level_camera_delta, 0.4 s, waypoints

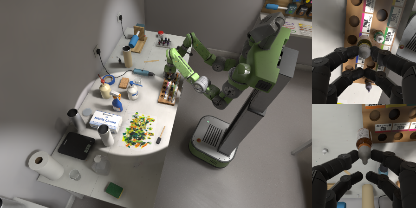R 186 1149 1280, -35 93 11, -28 0 -96, 13, tips 18 -13 147, 18 16 147, -18 10 145, -18 -10 145. L 121 1177 1089, -1 100 0, 99 1 -11, 12, tips 18 14 146, 18 -14 147, -18 -6 144, -18 7 144. Base. Camera 1328, 1 82 58, 100 -1 0

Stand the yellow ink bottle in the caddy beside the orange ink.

R492520470499491501487t500505498i500494498m500500500r500500500 L506498506500504499488t500491496i500514494m500506497r500495497 B500500500
